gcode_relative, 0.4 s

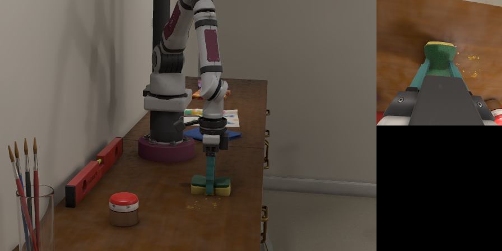R 165 -299 17, 0 1 -100, 3 -100 -1, 46. Camera 288 -1694 509, -13 96 -24, 99 14 3

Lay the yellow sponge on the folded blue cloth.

G91 G1 X-8.6 Y-40.4 Z-0.5 A0.0 B0.0 C0.0 S43.8
